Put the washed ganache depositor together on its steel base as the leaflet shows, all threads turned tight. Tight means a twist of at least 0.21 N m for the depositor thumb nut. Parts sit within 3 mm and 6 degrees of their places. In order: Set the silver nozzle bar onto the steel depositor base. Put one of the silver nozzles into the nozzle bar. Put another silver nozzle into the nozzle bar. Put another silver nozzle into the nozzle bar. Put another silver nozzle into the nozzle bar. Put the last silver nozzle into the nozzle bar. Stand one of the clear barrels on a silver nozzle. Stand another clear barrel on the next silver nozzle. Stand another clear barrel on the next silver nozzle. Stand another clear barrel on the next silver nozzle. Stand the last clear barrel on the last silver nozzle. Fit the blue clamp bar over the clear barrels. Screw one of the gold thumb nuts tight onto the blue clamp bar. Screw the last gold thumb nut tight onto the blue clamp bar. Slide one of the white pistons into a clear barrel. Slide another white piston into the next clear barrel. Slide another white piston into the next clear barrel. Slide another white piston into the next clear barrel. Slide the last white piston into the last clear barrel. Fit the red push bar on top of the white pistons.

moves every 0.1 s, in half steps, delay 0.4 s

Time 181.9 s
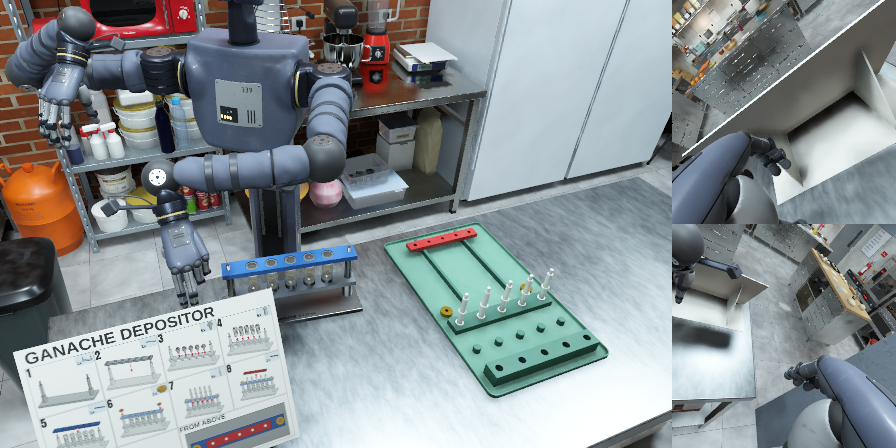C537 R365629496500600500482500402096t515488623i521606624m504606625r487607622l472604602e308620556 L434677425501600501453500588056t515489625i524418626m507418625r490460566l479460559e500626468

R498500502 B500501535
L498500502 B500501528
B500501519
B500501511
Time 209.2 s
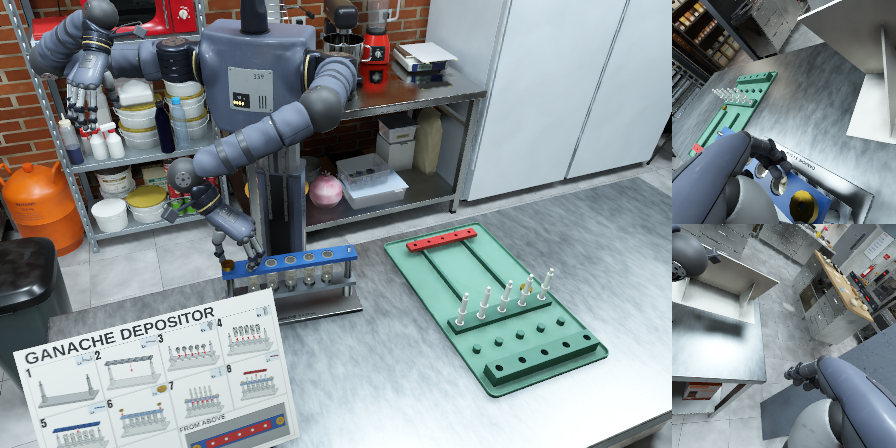C537 R368629520500600500482500402096t515488623i521606624m504606625r487607622l472604602e312620580 L451686457500600500404500528054t515491624i524422625m506422625r490460566l479461559e496610492

L495500474t507496500
L483500483t501503500
L474498493t499505501
L472500499t498505500
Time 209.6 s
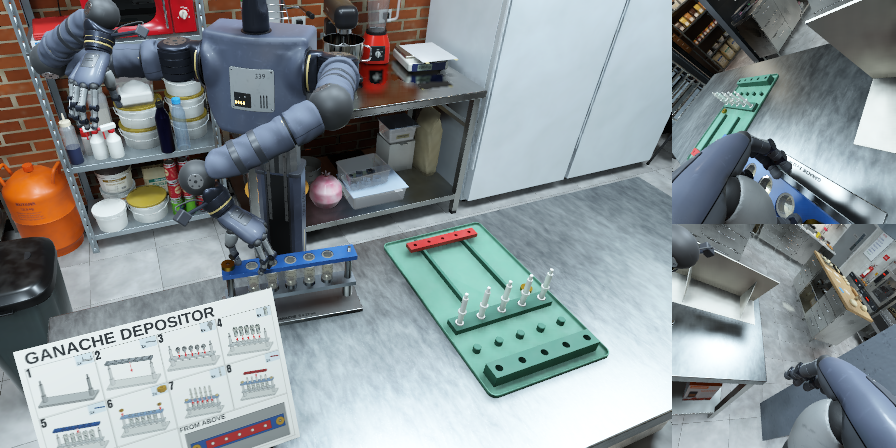C537 R369629520500600500482500402096t515488623i521606624m504606625r487607622l472604602e312620580 L457686453500600500404500528043t513480624i524422625m506422625r490460566l479461559e500609492

L470502509t498509501
L469502519t498512501
L475502527t495515501
L484502533t492516501
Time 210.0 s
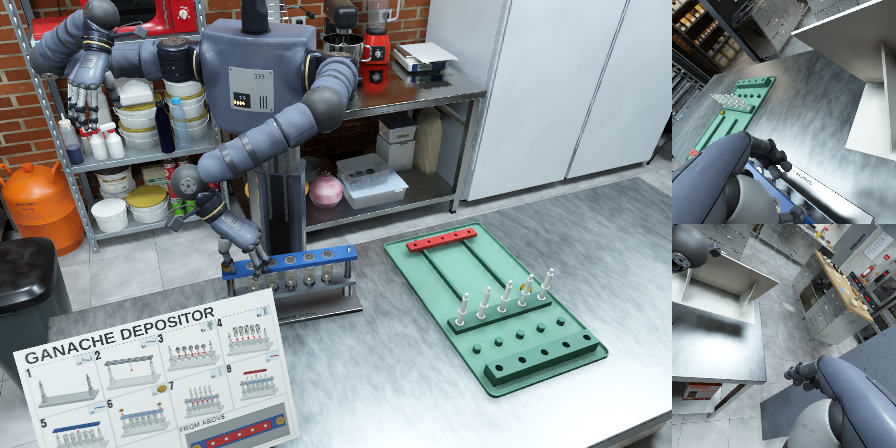C537 R369629520500600500482500402096t515488623i521606624m504606625r487607622l472604602e312620580 L454686450500600500404500527038t517476624i524422625m506422625r490460566l479461559e496610492

L500500532t489512500
L517498523t492503500
L527498511t500496500
L532502500t503493500
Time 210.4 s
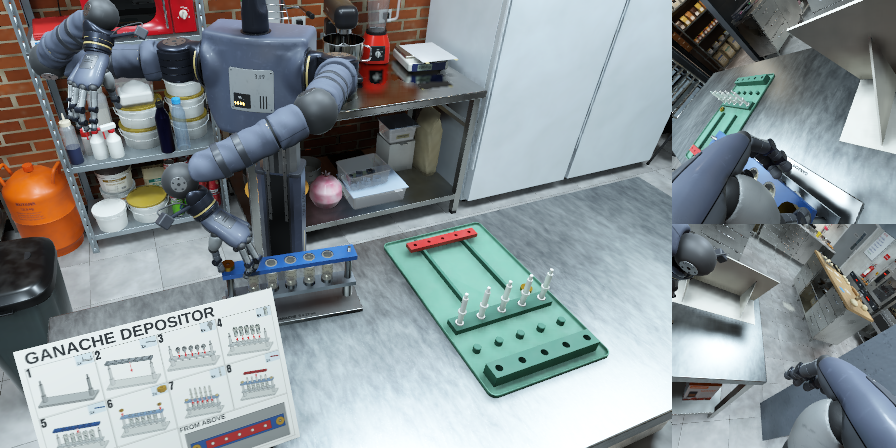C537 R369629519500600500482500402096t515488623i521606624m504606625r487607622l472604602e312620580 L449686452500600500404500527047t521485624i524422625m506422625r490460566l479461559e492611492

L528502491
L527500483t504491500
L521500477t507490500
L513500471t509489500e496498500
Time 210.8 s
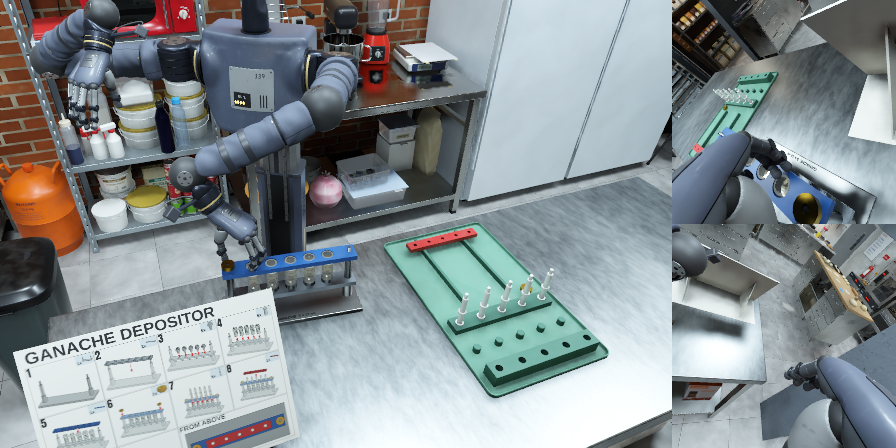C537 R369629520500600500482500402096t515488623i521606624m504606625r487607622l472604602e312620580 L452686457500600500404500528054t512491624i524422625m506422625r490460566l479461559e496610492

L499500470t510493500
L483502475t509498500
L471502479t500503500
L463498482t497504500
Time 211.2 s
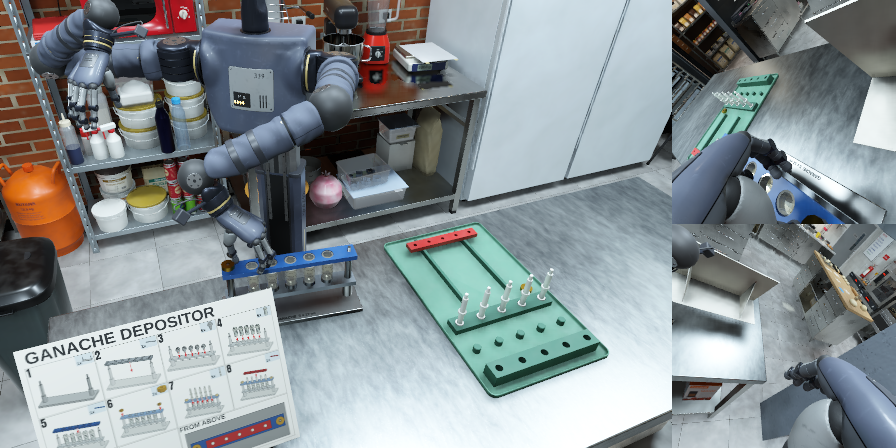C537 R369629520500600500482500402096t515488623i521606624m504606625r487607622l472604602e312620580 L457686454500600500404500528046t509484624i524422625m506422625r490460566l479461559e501610491

L464498500
L471500519
L482500531
L492500538
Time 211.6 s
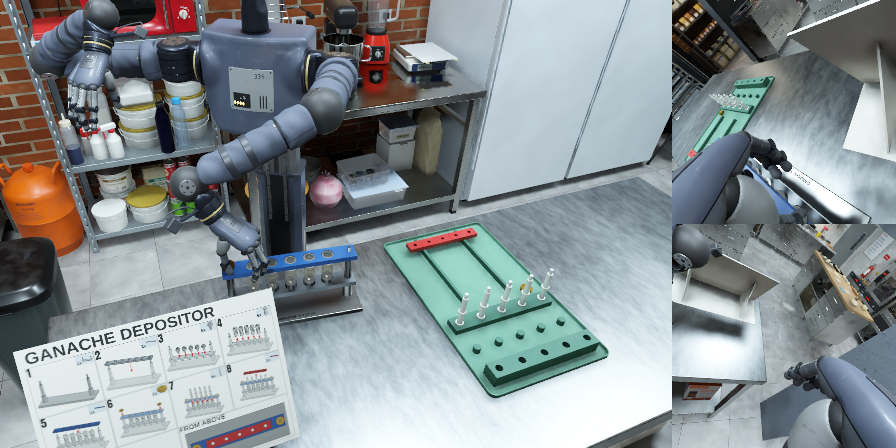C537 R369629519500600500482500402096t515488623i521606624m504606625r487607622l472604602e312620580 L453686448500600500404500527044t518481624i524422625m506422625r490460566l479461559e496611492

L499498524
L500498508
hold
hold
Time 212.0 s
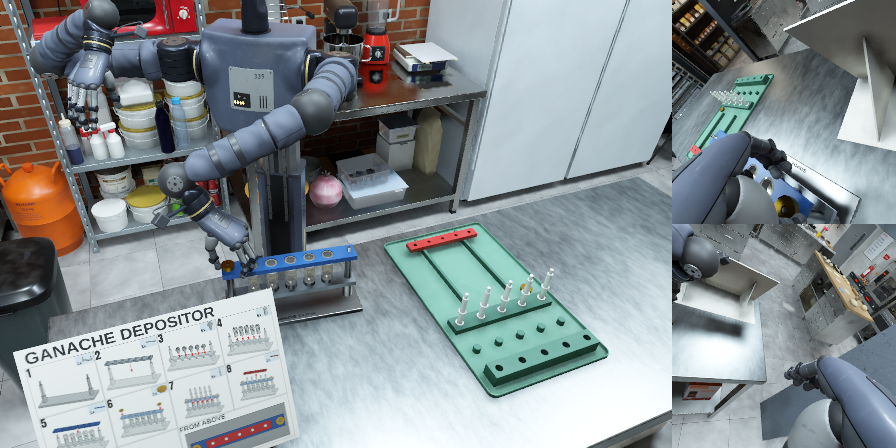C537 R369629520500600500482500402096t515488623i521606624m504606625r487607622l472604602e312620580 L447686453500600500404500527047t516484624i524422625m506422625r490460566l479461559e491612492

hold
hold
L498504502t500499500i500501500
L494506502t500492499i500504499m500504499r500500499l500500499
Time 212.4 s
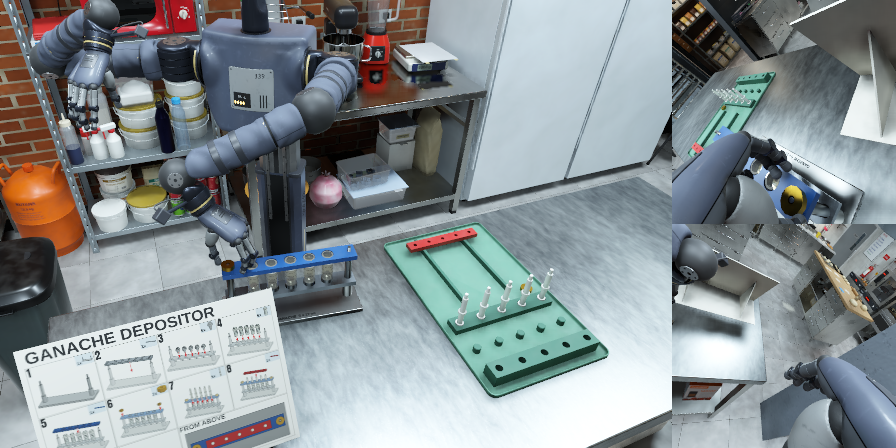C537 R369629520500600500482500402096t515488623i521606624m504606625r487607622l472604602e312620580 L447686455500600500404500527047t516484624i524422625m506422625r490460566l479461559e491612492

L490504502t499497500i500503500m500503500r500500501l500501500
L488500503t500494500i500503500m500503500r500500499e484494503
Lt501486498i499508499m500507499r500500498l500500498e490496502
Lt500499500i500502500m500501500r500499500l500499500
Lt499505501r500500501l500500501
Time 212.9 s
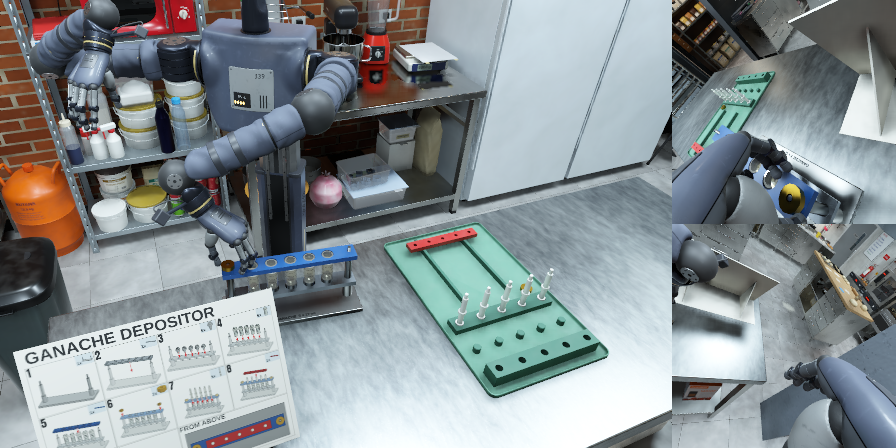C537 R369629520500600500482500402096t515488623i521606624m504606625r487607622l472604602e312620580 L446686455500600500404500527043t516482624i524424625m506423625r490460566l479461559e491612492

Lt499506501i500502501m500502501
hold
Li500505500m500505500
Li500506500m500505500
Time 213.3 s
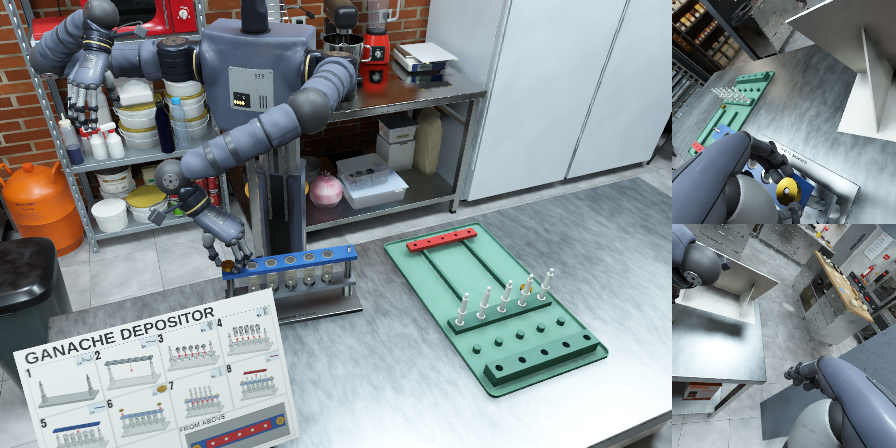C537 R369629520500600500482500402096t515488623i521606624m504606625r487607622l472604602e312620580 L445687455500600500404500528028t516472623i523430625m506429624r490460565l478461558e489612493

Li500506500m500505500
L500500500i500501500m500501500
Lt501493499i500503498m500502498r500500499l501500499
Lt501484497i499507497m500506497r500500497l501499498
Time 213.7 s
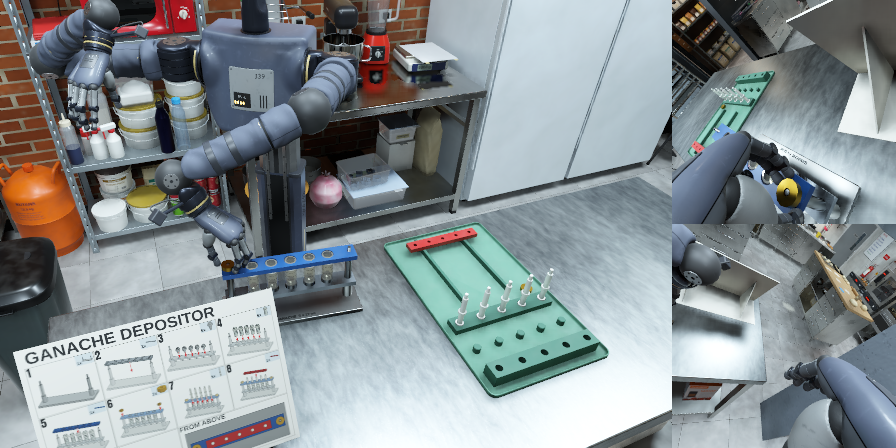C537 R369629520500600500482500402096t515488623i521606624m504606625r487607622l472604602e312620580 L445687455500600500404500527031t515478624i523432626m506431625r490460566l478461560e489612493

Lt502476493i498512496m499511496l501500497
Lt502478493i498512496m499511496r500500497l501500497
L500498502500502500500t502478493i498514496m499513495r500500497
L500498502500514500500m500513495r500500497l500500498
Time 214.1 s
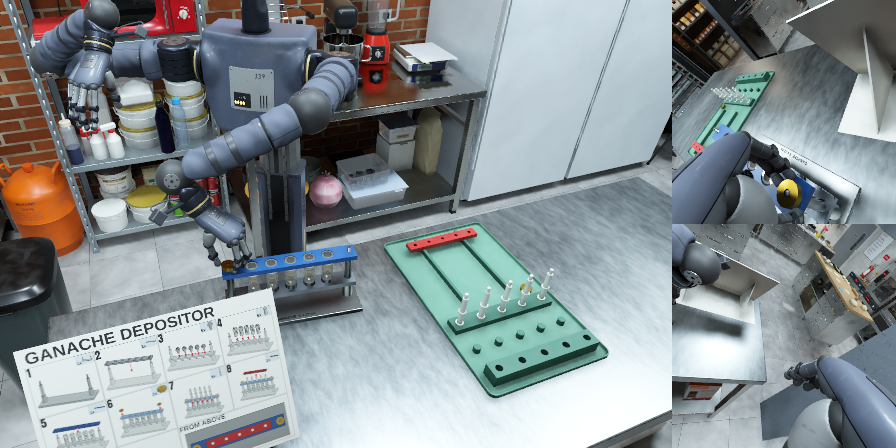C537 R369629520500600500482500402096t515488623i521606624m504606625r487607622l472604602e312620580 L445687455500600500404500527027t515477624i524435625m506434625r490460566l479461560e489612493

L500498502500526500500r500500497l500500498
L500498502500532500500l500500498
L498500500500534500500r500499497l500499498
L498500500500532500500
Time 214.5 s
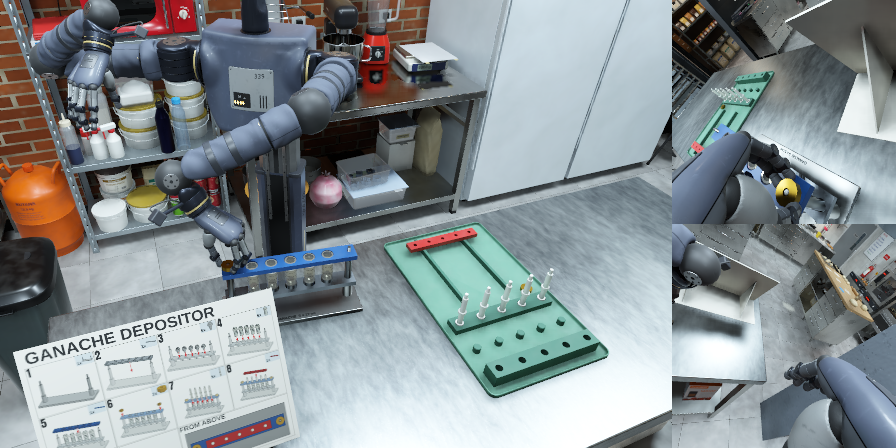C537 R369629520500600500482500402096t515488623i521606624m504606625r487607622l472604602e312620580 L445687455500600500404500528021t515471623i524436625m505435624r490460562l479461556e489612493

L498498502500532500500e518482501
L498500502500532500500t501477492r500499499l500499499
L500500502500534500500
L500498502500534500500e530500497
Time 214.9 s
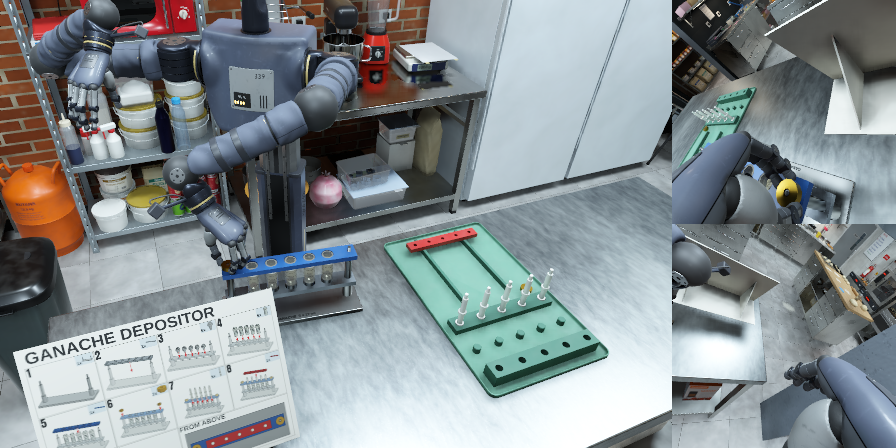C537 R369629520500600500482500402096t515488623i521606624m504606625r487607622l472604602e312620580 L445687455500600500413500549020t516472624i524437625m506436624r490460559l479461553e493610492

L500500500500532500500r499499499l500499499e532512496
L500500500500532500500
L500500502500532500500
L500498502500532500500
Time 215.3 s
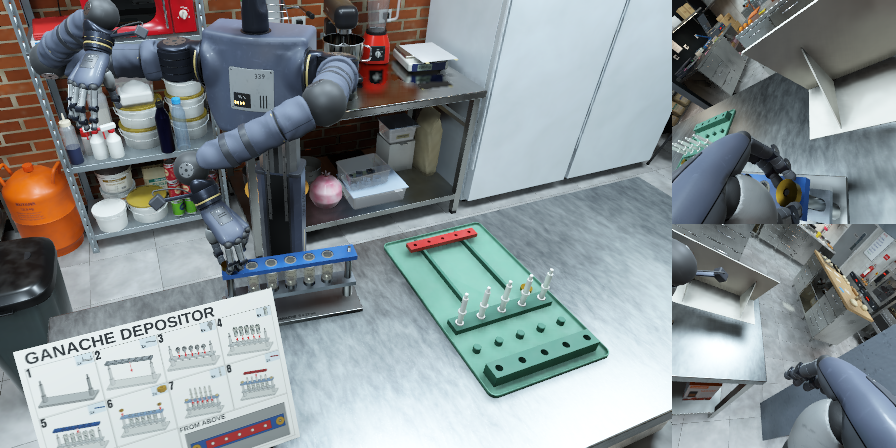C537 R369629520500600500482500402096t515488623i521606624m504606625r487607622l472604602e312620580 L445687455500600500428500569020t516472623i524437625m506436625r490459557l478459552e498607492

L500498500500534500500
L500500500500534502500
L500498500500532502500
L500498500500532500500e524488505
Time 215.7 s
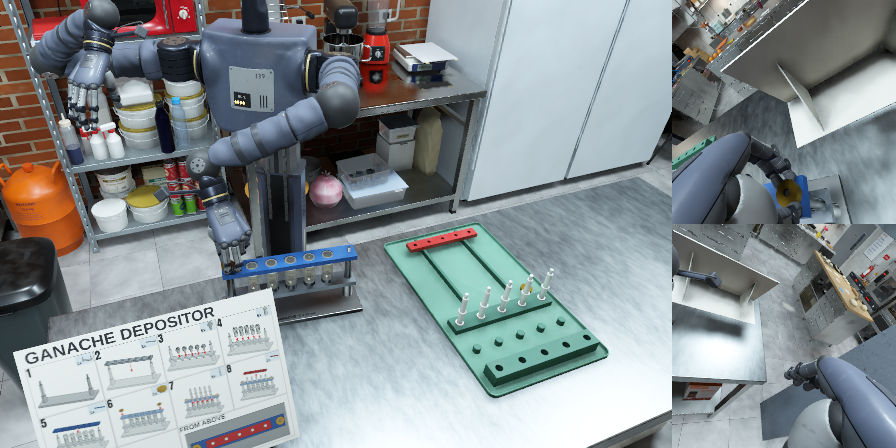C537 R369629520500600500482500402096t515488623i521606624m504606625r487607622l472604602e312620580 L445687455500600500447500585020t516472624i524437625m506436625r490458556l478458551e504608492

L500500500500532500500
L500498500500532500500
L500498500500530500500t500478492r500499499
L500500500500520500500
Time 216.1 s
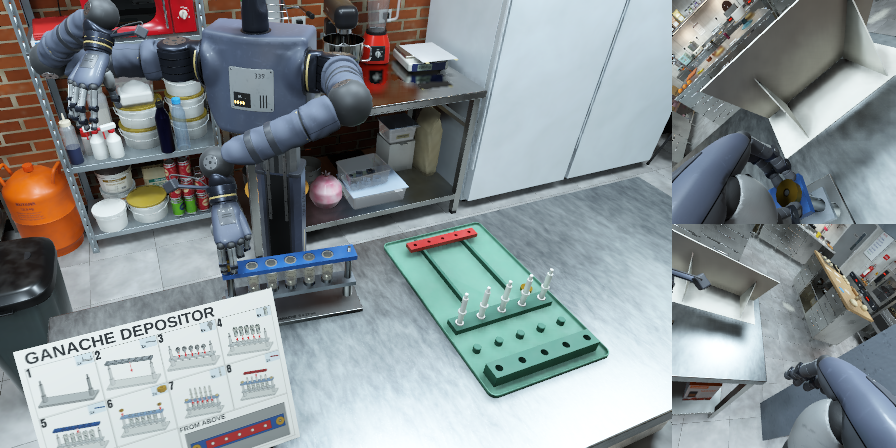C537 R369629520500600500482500402096t515488623i521606624m504606625r487607622l472604602e312620581 L445687455500600500470500595020t516472624i524437625m506436625r490458556l478458551e511607492

hold
hold
L500498500500512500500
L500498500500524500500
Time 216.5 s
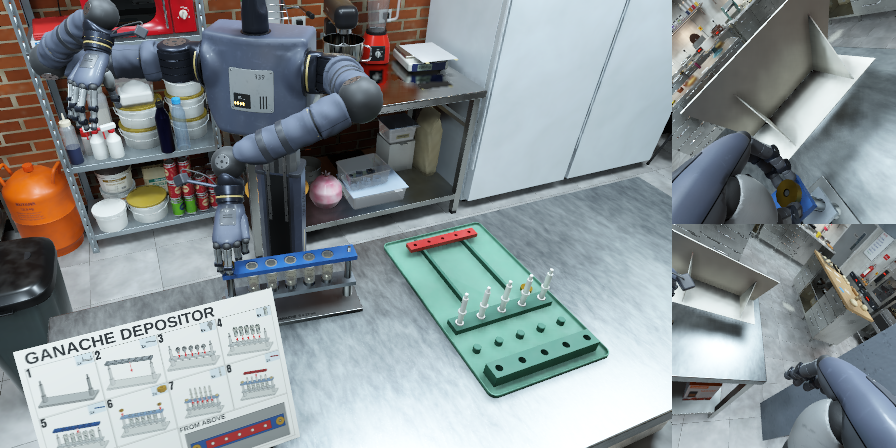C537 R369629520500600500482500402096t515488623i521606624m504606625r487607622l472604602e313620580 L445687455500600500494500600020t516472624i524437625m506436625r490458556l478458551e516605493

L502498500500528502500
L502498500500526502500e520494505
L500498500500516500500
hold
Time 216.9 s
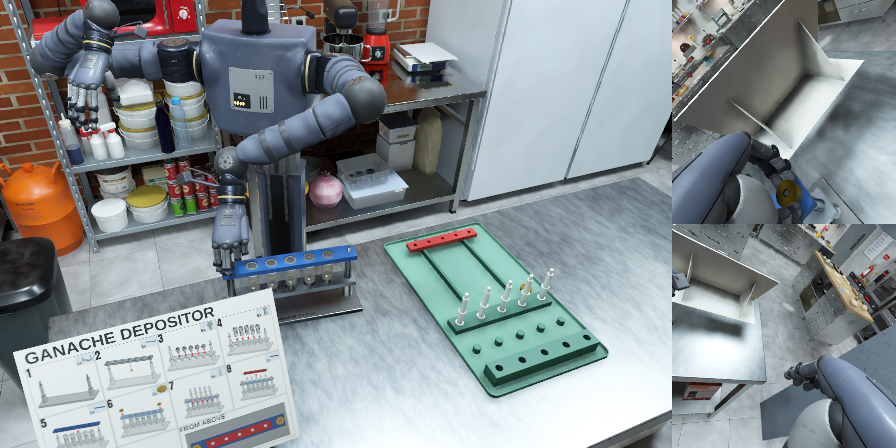C537 R369629520500600500482500402096t515488623i521606624m504606625r487607622l472604602e313620580 L445687455500600500501500600020t516472623i524437625m506436625r490457556l478458551e518605493

hold
L500498500500512500500
L500498500500522500500
L502498500500526500500t499477492m500511496
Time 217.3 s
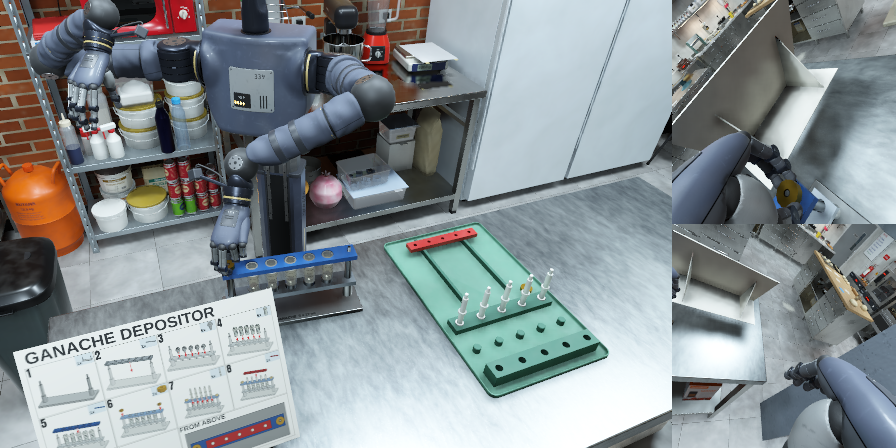C537 R369629520500600500482500402096t515488623i521606624m504606625r487607622l472604602e312620580 L445687455500600500518500598020t516472624i524438625m506436624r490457556l478458551e522605494

L502498500500526500500
L500500500500526500500
L500498500500524502500
L502498500500516502500e510494504
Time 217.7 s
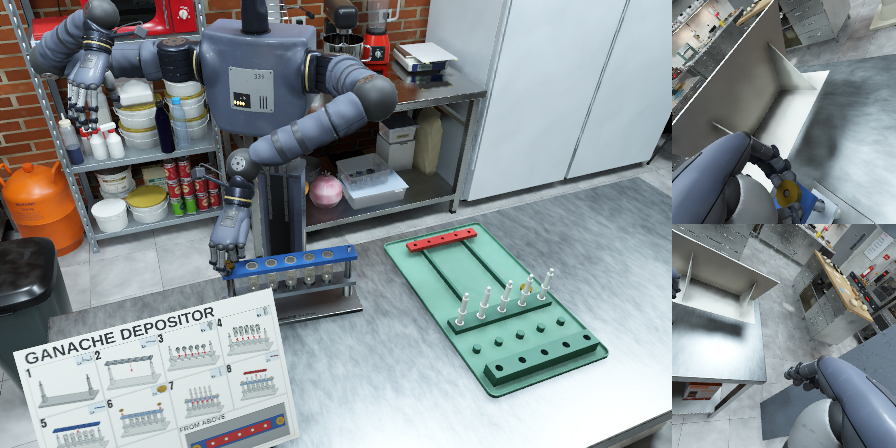C537 R369629520500600500482500402096t515488623i521606624m504606625r487607622l472604602e312620580 L445687455500600500526500596020t516472624i524438625m506436624r490457556l478458551e524605495

hold
hold
hold
Lt497477492
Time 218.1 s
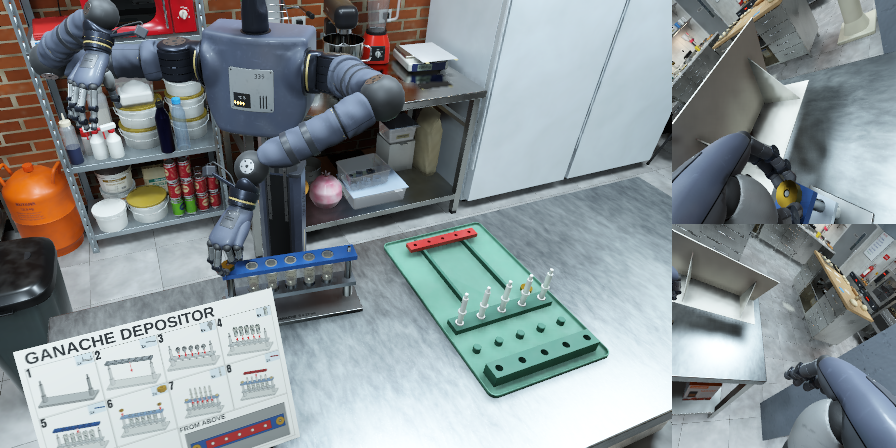C537 R369629520500600500482500402096t515488623i521606624m504606625r487607622l472604602e312620580 L445687455500600500545500590020t516472624i524438625m506436625r490457556l478458551e528605496

hold
hold
L502498500
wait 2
L502498500500512500500
L502498500500524500500
L502498500500530500500
L502498500500528500500t496477492
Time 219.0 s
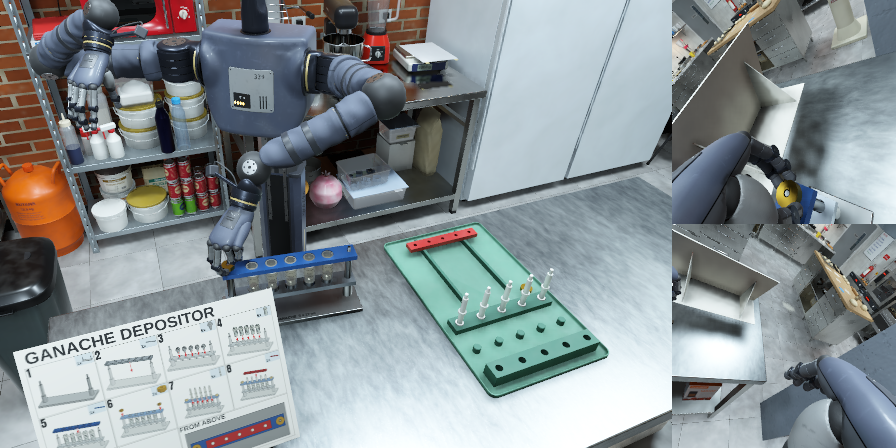C537 R369629520500600500482500402096t515488623i521606624m504606625r487607622l472604602e312620580 L445687455499600500547500588020t516472624i524438625m506436625r490457556l478458551e528604496

L502498498500518500500
hold
hold
hold
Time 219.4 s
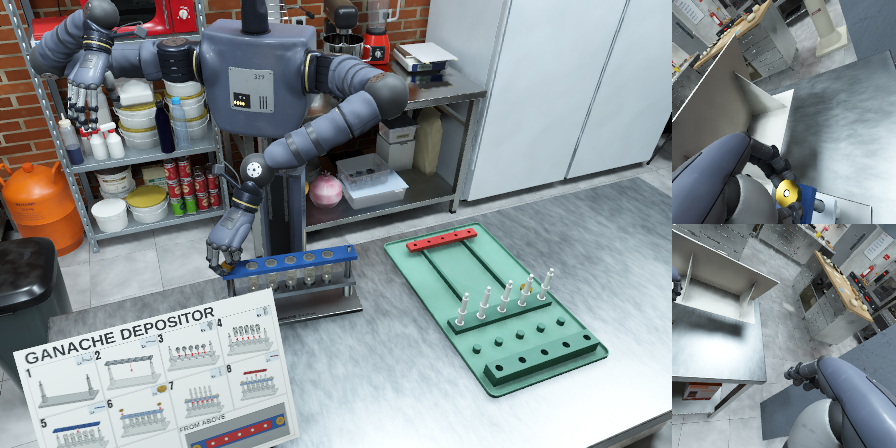C537 R369629520500600500482500402096t515488623i521606624m504606625r487607622l472604602e312620580 L445687455500600500559500581020t517472624i524438625m506436625r490457556l478458551e530604496

L504500500500514500500t495477492
L504500500500528500500
L502500498500534500500e516510503
L504498498500534500500
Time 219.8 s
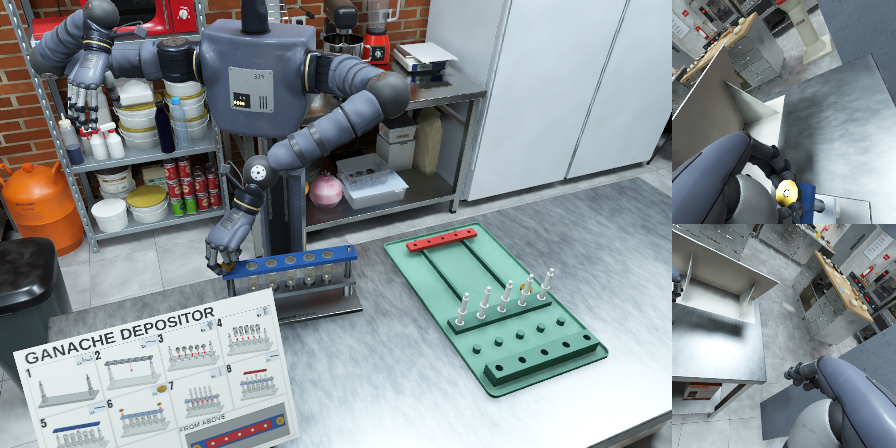C537 R369629520500600500482500402096t515488623i521606624m504606625r487607622l472604602e312620580 L445687455500600500565500576020t517472624i524438625m506436625r490457556l478458551e530604497

L504498498500534500500t493478492i498511496
L502500498500532500500
L502500498500522500500
hold
